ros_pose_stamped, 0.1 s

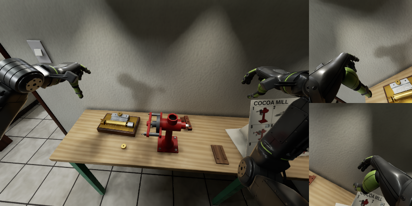R 531 -328 349, 47 0 -88, 88 0 47, 46, tips 15 16 124, 24 77 126, 6 77 125, -10 40 66, -21 39 60. L 533 334 342, 46 0 -89, -89 -1 -46, 72, tips 15 13 123, 15 -106 124, 6 -43 74, -10 -40 66, -22 -39 59. Base. Head 4 40. Camera 108 7 605, 77 6 -64, 7 -100 0
right_pose: {position: {x: 0.5308, y: -0.3279, z: 0.3490}, orientation: {x: 0.684, y: 0.687, z: 0.172, w: 0.172}}
right_gripper: {position: 0.0457}
right_thumb: {thumb_x: 0.0149, thumb_y: 0.0164, thumb_z: 0.1242}
right_index: {index_x: 0.0238, index_y: 0.0775, index_z: 0.1258}
right_middle: {middle_x: 0.0063, middle_y: 0.0768, middle_z: 0.1253}
right_ring: {ring_x: -0.0097, ring_y: 0.0401, ring_z: 0.0658}
right_little: {little_x: -0.0210, little_y: 0.0392, little_z: 0.0599}
left_pose: {position: {x: 0.5329, y: 0.3339, z: 0.3422}, orientation: {x: -0.691, y: 0.684, z: -0.167, w: 0.166}}
left_gripper: {position: 0.0722}
left_thumb: {thumb_x: 0.0150, thumb_y: 0.0126, thumb_z: 0.1229}
left_index: {index_x: 0.0151, index_y: -0.1058, index_z: 0.1236}
left_middle: {middle_x: 0.0063, middle_y: -0.0435, middle_z: 0.0741}
left_ring: {ring_x: -0.0098, ring_y: -0.0401, ring_z: 0.0660}
left_little: {little_x: -0.0215, little_y: -0.0394, little_z: 0.0595}
base: {forward: 0.0000, left: 0.0000, turn_left: 0.000}
head: {pan: 0.074, tilt: 0.690}

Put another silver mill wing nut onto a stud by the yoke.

right_pose: {position: {x: 0.5309, y: -0.3280, z: 0.3489}, orientation: {x: 0.684, y: 0.687, z: 0.172, w: 0.172}}
right_gripper: {position: 0.0523}
right_thumb: {thumb_x: 0.0149, thumb_y: 0.0044, thumb_z: 0.1252}
right_index: {index_x: 0.0203, index_y: 0.0905, index_z: 0.1268}
right_middle: {middle_x: 0.0053, middle_y: 0.0598, middle_z: 0.1138}
right_ring: {ring_x: -0.0097, ring_y: 0.0400, ring_z: 0.0658}
right_little: {little_x: -0.0211, little_y: 0.0393, little_z: 0.0592}
left_pose: {position: {x: 0.5325, y: 0.3334, z: 0.3423}, orientation: {x: -0.691, y: 0.684, z: -0.167, w: 0.166}}
left_gripper: {position: 0.0723}
left_index: {index_x: 0.0151, index_y: -0.1066, index_z: 0.1235}
left_middle: {middle_x: 0.0063, middle_y: -0.0435, middle_z: 0.0733}
left_little: {little_x: -0.0214, little_y: -0.0394, little_z: 0.0596}
base: {forward: -0.0001, left: 0.0001, turn_left: 0.000}
